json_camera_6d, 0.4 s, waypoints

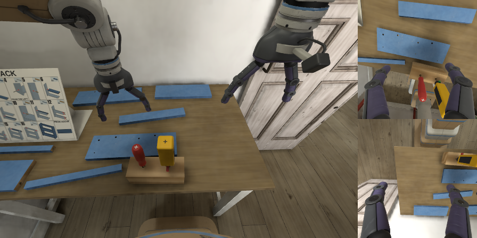R 184 -51 343, 0 66 75, -100 3 -2, 126, tips 0 -74 146, 0 74 147. L -167 -21 459, 0 67 74, 95 -23 21, 122, tips 0 70 146, 0 -68 147. Base. Camera 543, 0 -66 -75
{"right": {"position": [0.184, -0.051, 0.343], "rotation": [0.035, 0.747, -0.664, -0.999, 0.026, -0.024], "gripper": 0.126, "thumb": [0.000, -0.074, 0.146], "index": [0.000, 0.074, 0.147]}, "left": {"position": [-0.167, -0.021, 0.459], "rotation": [-0.309, -0.709, 0.634, 0.951, -0.230, 0.207], "gripper": 0.122, "thumb": [0.000, 0.070, 0.146], "index": [0.000, -0.068, 0.147]}, "base": [0.000, 0.000, 0.000]}

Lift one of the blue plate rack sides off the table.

{"right": {"position": [0.183, -0.051, 0.343], "rotation": [0.035, 0.747, -0.664, -0.999, 0.026, -0.023], "gripper": 0.126, "thumb": [0.000, -0.074, 0.146], "index": [0.000, 0.074, 0.147]}, "left": {"position": [-0.182, 0.038, 0.526], "rotation": [-0.887, -0.343, 0.308, 0.461, -0.663, 0.590], "gripper": 0.122, "thumb": [0.000, 0.070, 0.146], "index": [0.000, -0.069, 0.147]}, "base": [0.000, 0.000, 0.000]}
